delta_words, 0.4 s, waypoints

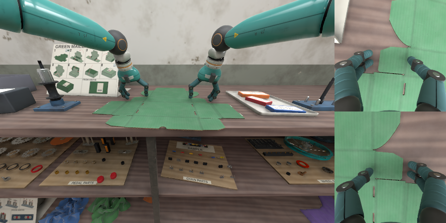R 158 158 508, -9 93 36, 100 9 2, 77, tips 0 -47 146, 12 46 147, -12 46 146. L -152 158 539, 8 88 46, 100 -9 1, 77, tips 0 48 145, 12 -46 147, -12 -46 146. Base. Head 0 25. Camera 183, 0 42 91, 100 0 0

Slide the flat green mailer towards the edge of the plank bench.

R left 13 down 2 near 29 tipnear 3 open 1t500500500i500500500m500502501 L right 5 down 1 near 38 tipnear 6 ccw 5 tipright 2 open 1t500500500i500500500m500500501 B500500500
